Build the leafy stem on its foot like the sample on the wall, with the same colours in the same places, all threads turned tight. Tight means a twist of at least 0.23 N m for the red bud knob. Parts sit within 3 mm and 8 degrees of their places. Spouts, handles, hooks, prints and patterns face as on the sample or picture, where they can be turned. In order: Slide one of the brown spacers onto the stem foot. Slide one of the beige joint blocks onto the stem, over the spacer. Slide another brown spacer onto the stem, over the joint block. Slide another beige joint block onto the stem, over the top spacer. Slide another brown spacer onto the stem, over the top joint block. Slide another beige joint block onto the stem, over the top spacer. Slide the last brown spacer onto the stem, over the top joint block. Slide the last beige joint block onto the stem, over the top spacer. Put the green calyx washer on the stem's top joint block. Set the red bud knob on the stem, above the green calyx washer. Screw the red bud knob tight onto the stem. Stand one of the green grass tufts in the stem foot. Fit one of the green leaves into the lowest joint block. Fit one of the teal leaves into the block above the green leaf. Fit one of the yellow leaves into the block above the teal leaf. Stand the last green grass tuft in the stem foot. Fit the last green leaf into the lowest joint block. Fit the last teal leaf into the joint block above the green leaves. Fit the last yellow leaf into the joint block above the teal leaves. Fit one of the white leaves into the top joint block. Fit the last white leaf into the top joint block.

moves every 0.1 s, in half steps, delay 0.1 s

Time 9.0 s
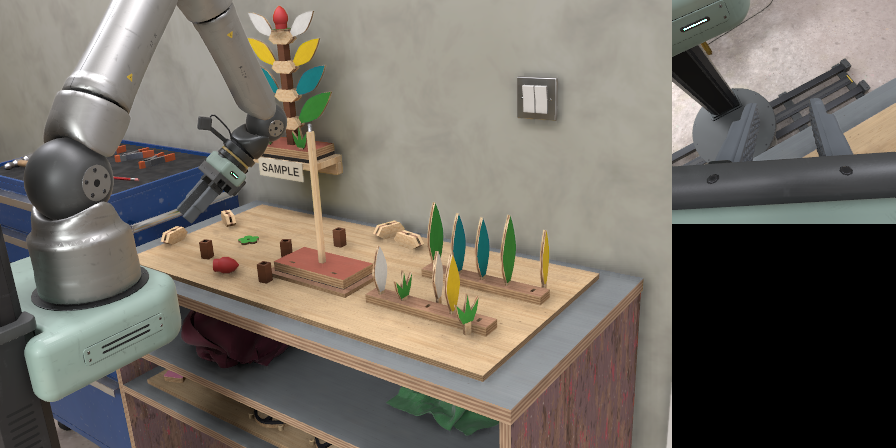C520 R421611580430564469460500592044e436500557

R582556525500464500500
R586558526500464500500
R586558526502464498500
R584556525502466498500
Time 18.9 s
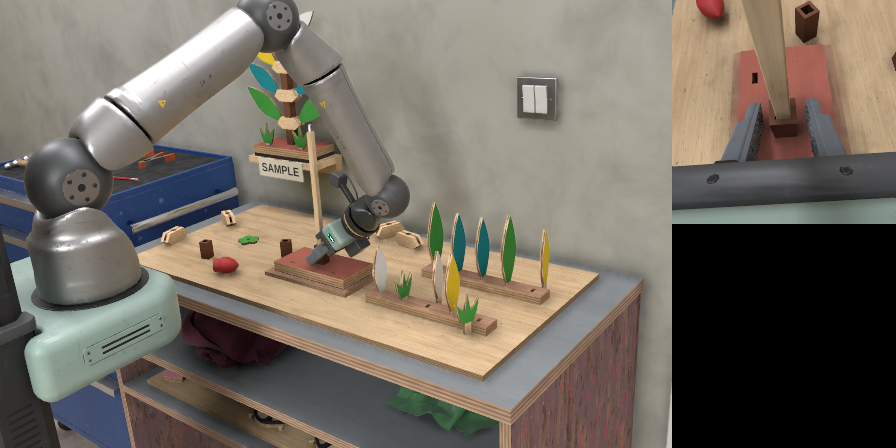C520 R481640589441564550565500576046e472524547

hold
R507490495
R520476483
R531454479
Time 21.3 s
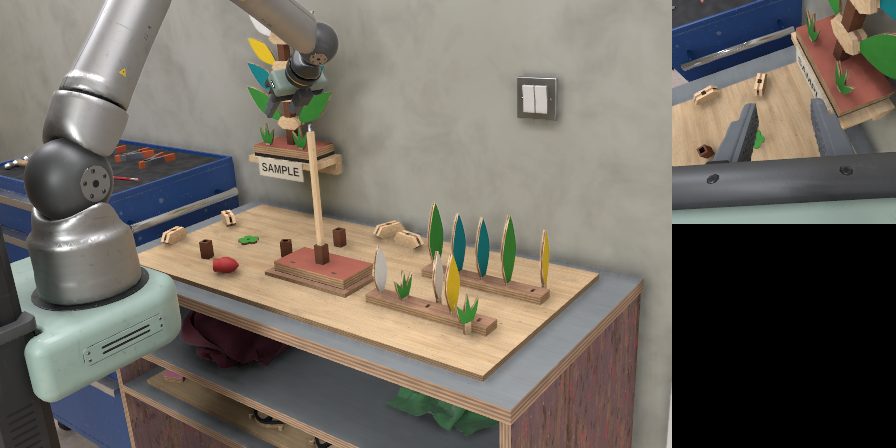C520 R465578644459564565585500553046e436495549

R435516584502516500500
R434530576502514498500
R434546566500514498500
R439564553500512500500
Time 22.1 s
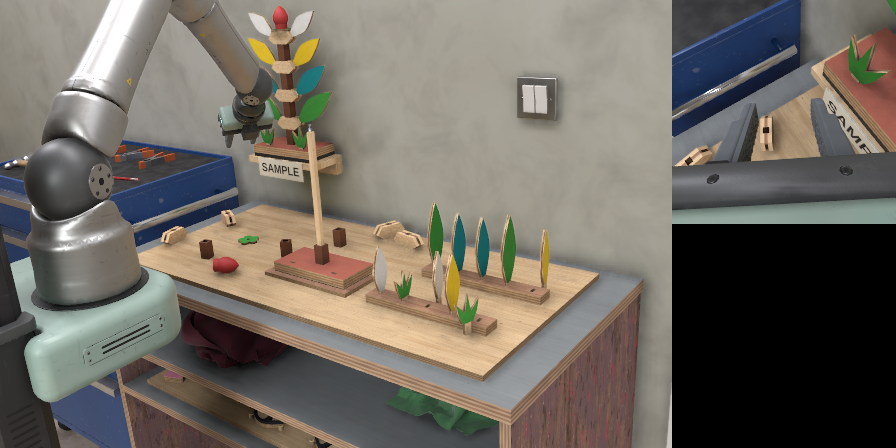C520 R437602671472564571593500537046e428504565

R472604488500502500500
R473602483
R473598483
R476586487
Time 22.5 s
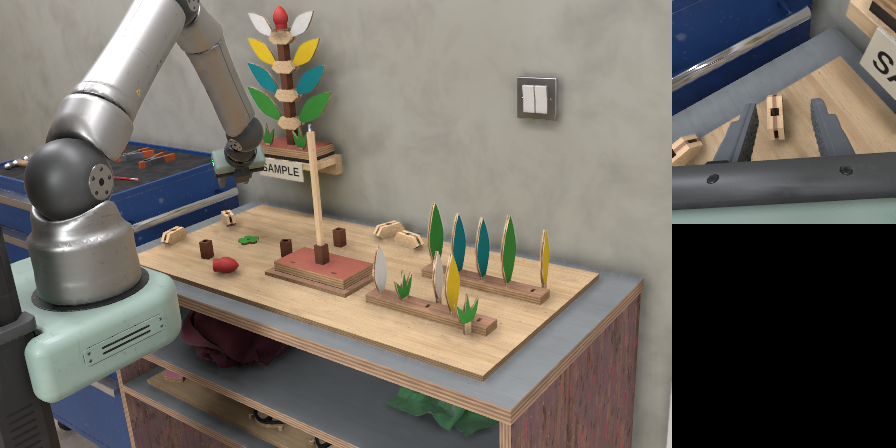C520 R431622669473564572594500535046e430514572

R484562490
R491534493
R497514496
hold
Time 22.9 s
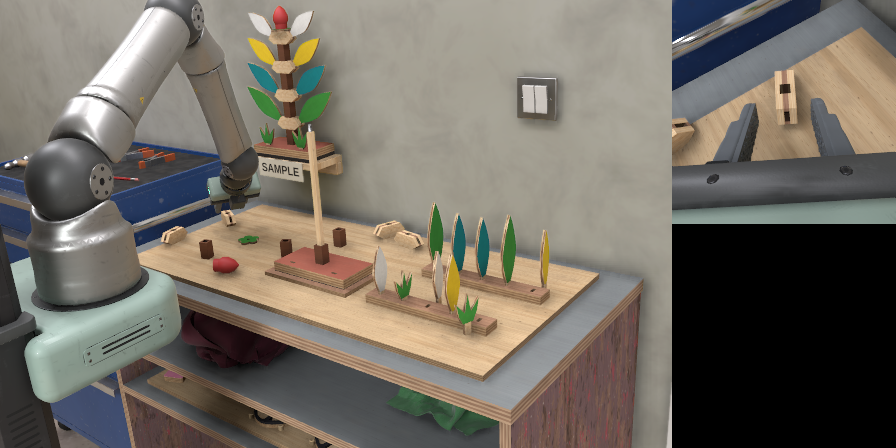C520 R427636667473564572593500536046e430522578

hold
hold
R496510515
R490522530
R485534540e485540526
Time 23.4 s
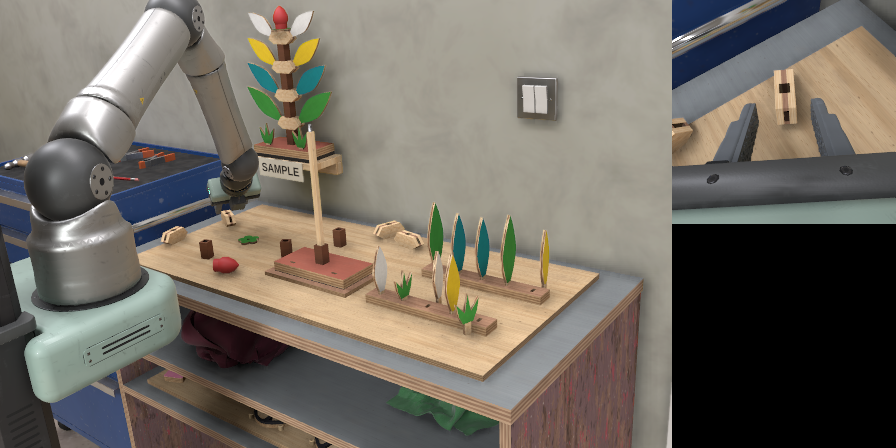C520 R427637667473564572593500536046e430524579

R484538543e486546528
R487534536
R491522525500502500500
R496510513
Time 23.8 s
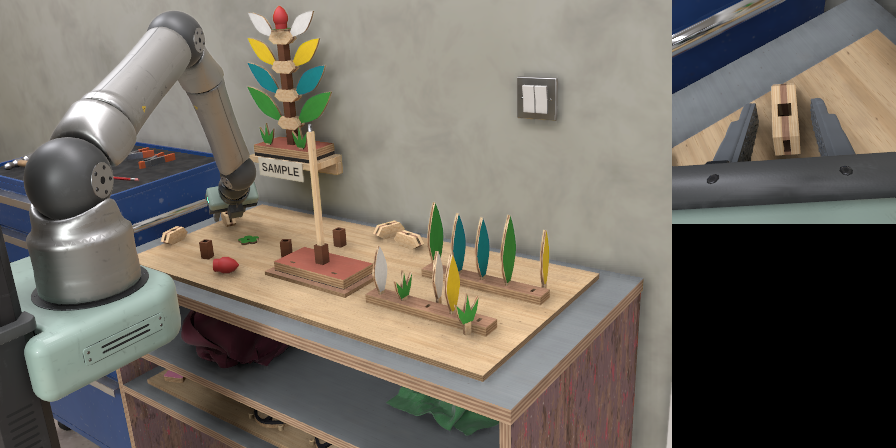C520 R424645677473564572593500536046e428533584

hold
hold
hold
R500500500500500500460
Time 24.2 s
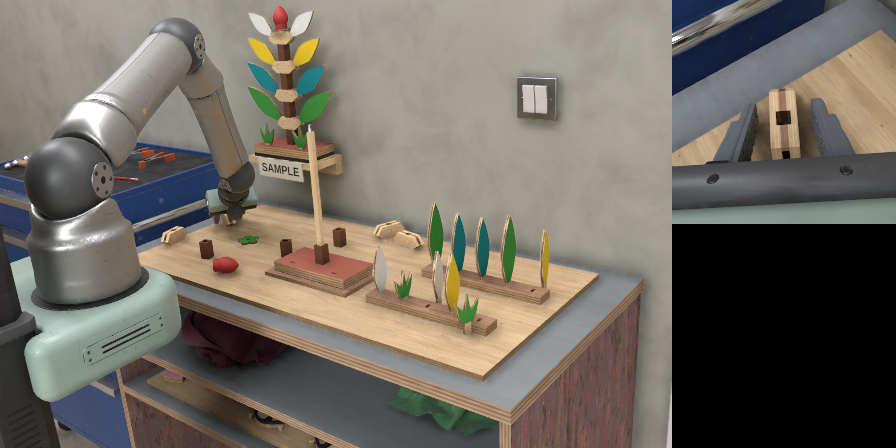C520 R423646678473564572594500535046e428535585

R500500500500500500460
R500500500500500500463
hold
R500496500
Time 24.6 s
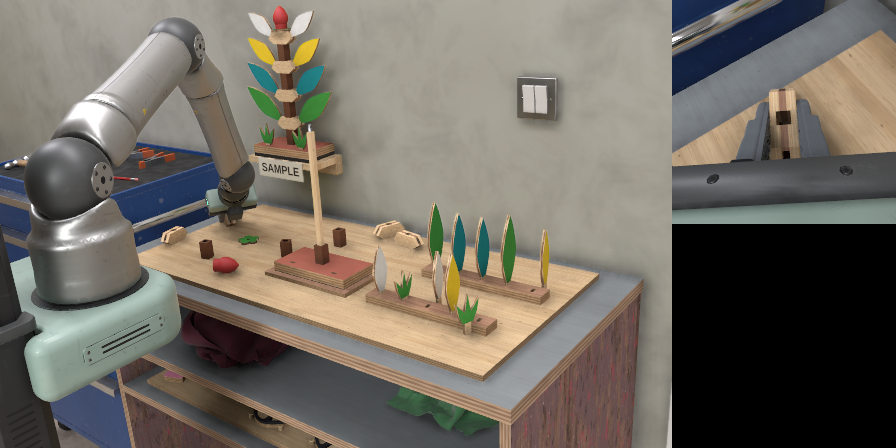C520 R423646678473564572594500535021e428535585

R500478498500498500500
R497456496500496500500
R494442483500484500500
R489442467500472500500
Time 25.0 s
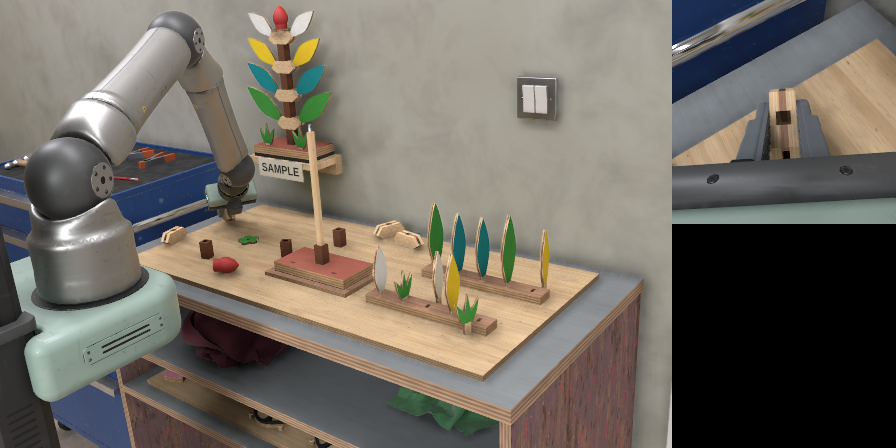C520 R423641678472564572593500536021e428531583

R491454461500464500500
R486468458500462500500
R488476455498462500500
R488476455498462500500
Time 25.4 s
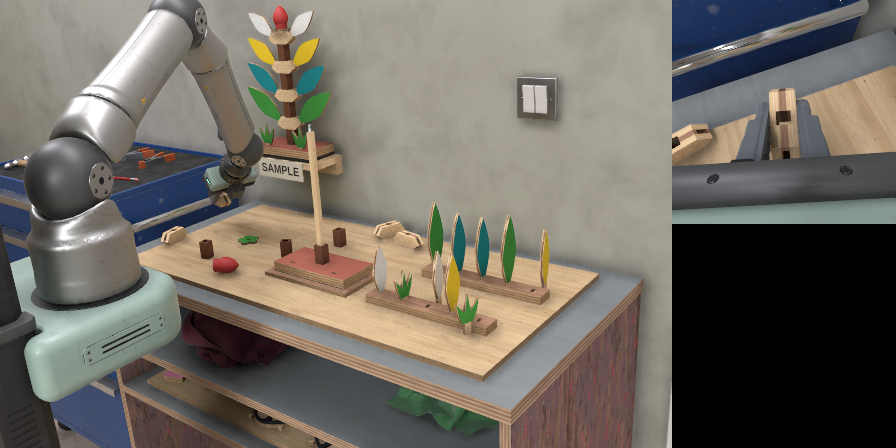C520 R421631670456564563582499558021e431523578

R488474457500462500500
R488474457500462500500
R490474455500462500500
R490476455500462502500
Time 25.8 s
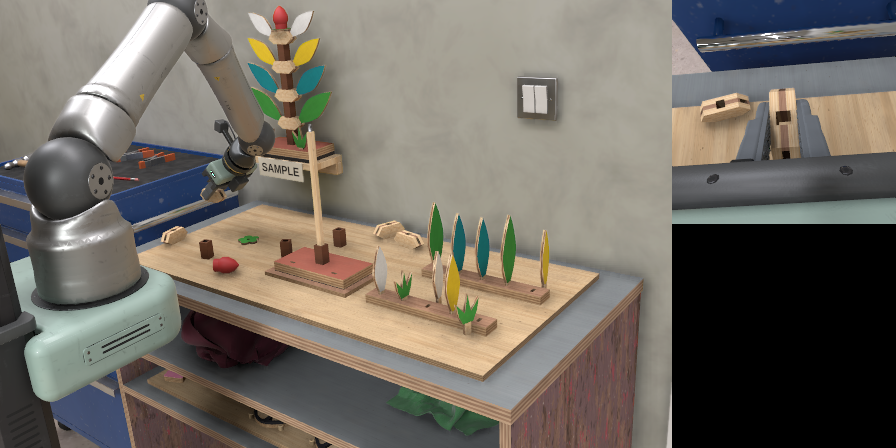C520 R418625660440565547562500579021e432520576

R490476455500462502500e496496499
R492476455500462500500
R490474457498462500500
R492474455498462500500
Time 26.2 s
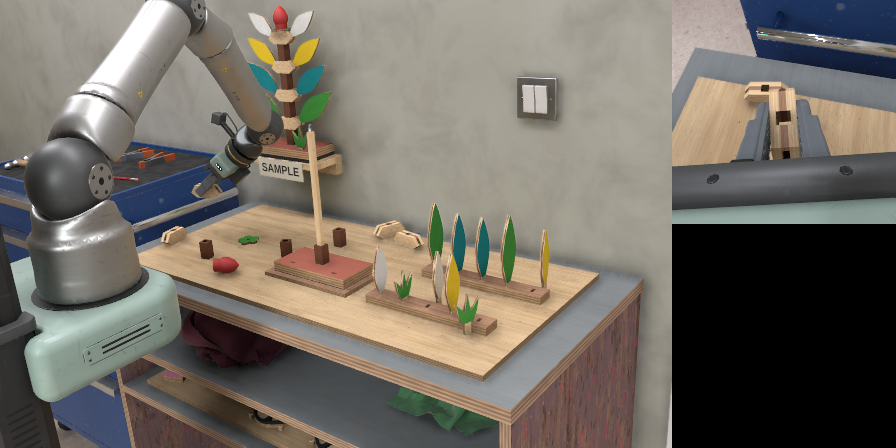C520 R416620650429564529537499593021e432518575

R492474455500462500500
R492474457500462500500
R494476456500462500500
R498474456500462500500
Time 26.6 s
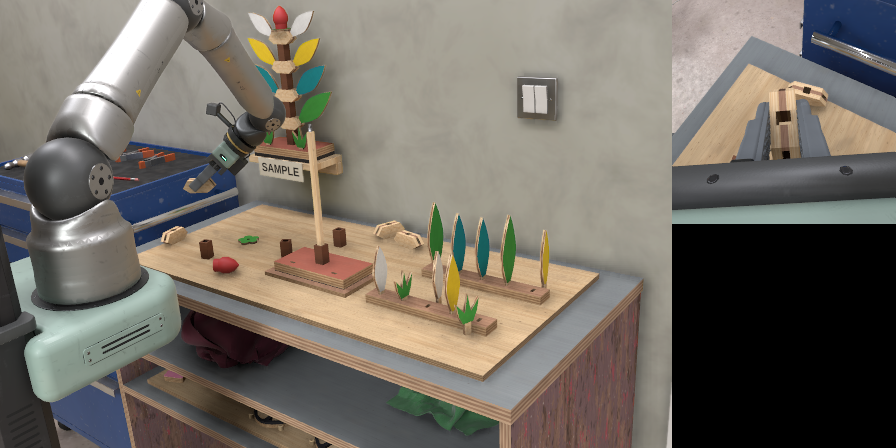C520 R414615641424564510512500599021e431516574

R500474458500464500500
R502474459498464500500
R505474461498462500500
R509474462500462500500
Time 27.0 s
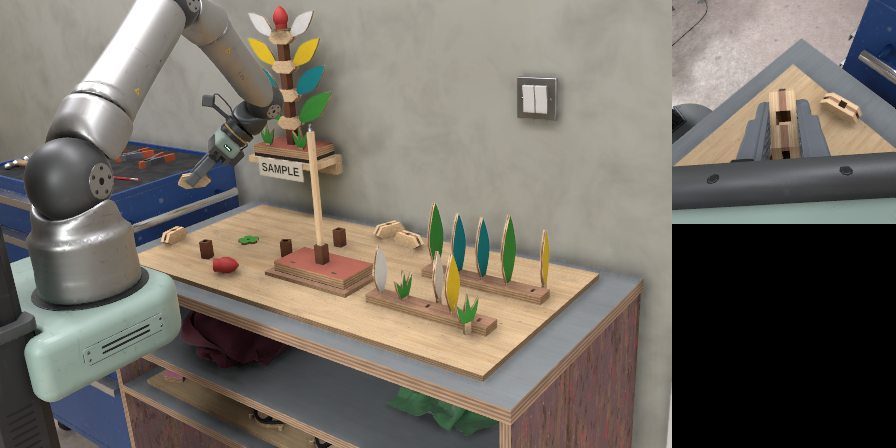C520 R414608630425565485481500598021e430515573

R511476464500462502500
R513476466500462500500
R513476466500462500500
R516472468500462500500
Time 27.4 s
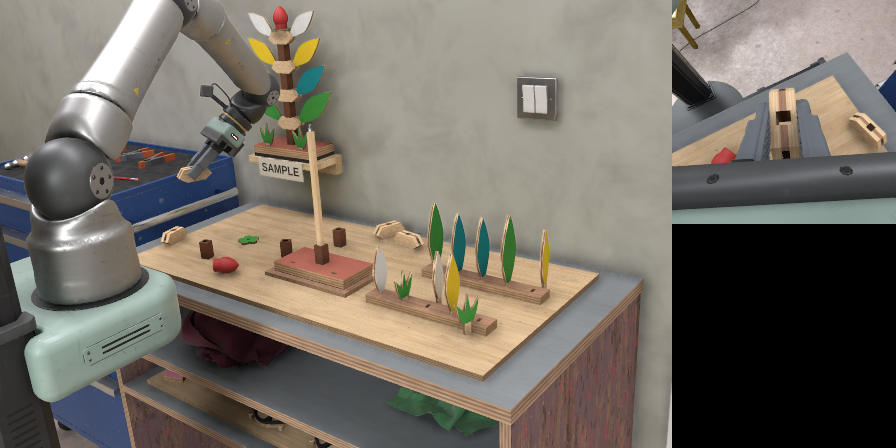C520 R417603622433565464453500588021e429514573

R520474469498464500500
R522476471498464500500
R524476472500462500500
R526474472500462500500
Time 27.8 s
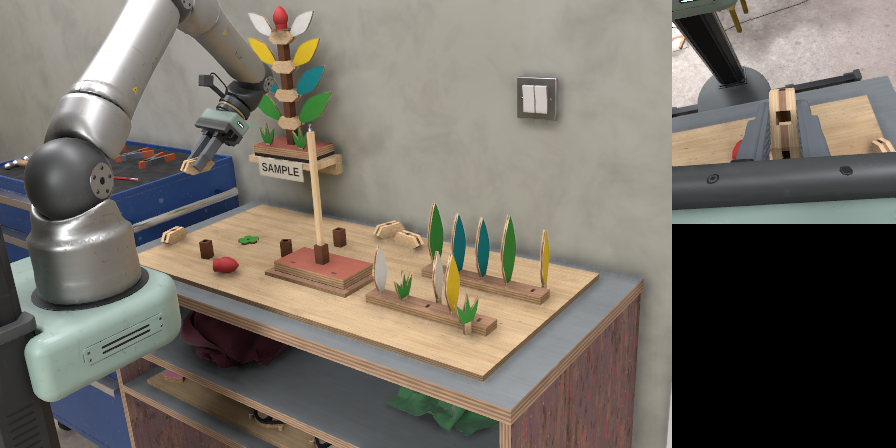C520 R421597615445564447430500572021e427513573

R531474474500462500500
R533474477500462500500
R535474479500462500500
R536474481500462500500
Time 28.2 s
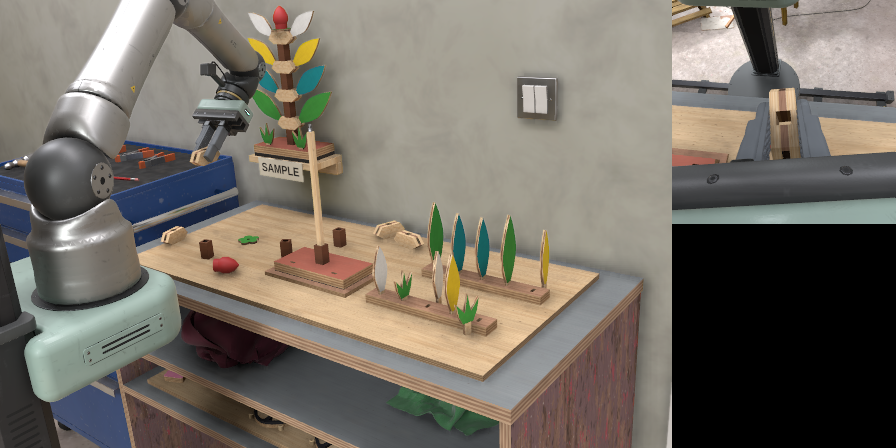C520 R428591610463565433412500548021e426512572

R538474483500464500500
R540476484498464498500
R544476484498462498500
R544476486500462500500
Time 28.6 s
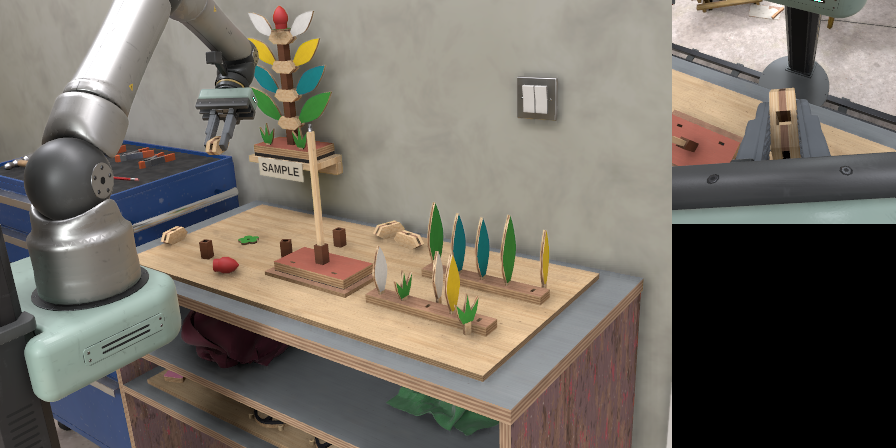C520 R436585605483564425402500522021e424509571

R542474486500462500500
R542474486500462500500
R543474488500462500500
R545474488500464500500
